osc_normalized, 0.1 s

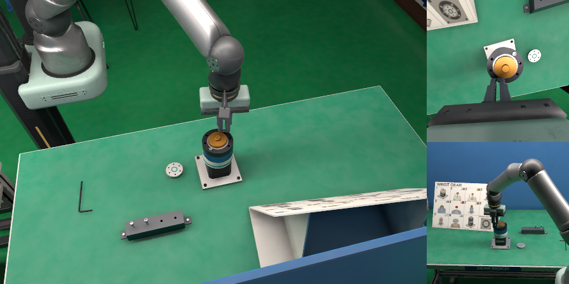R 438 -408 145, 0 0 -100, -99 16 0, 7. Camera 291 -962 827, 13 60 -79, 97 -23 -2

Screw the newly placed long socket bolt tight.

[0.007, -0.007, 0.000, 0.001, 0.001, -0.329, 1.00]
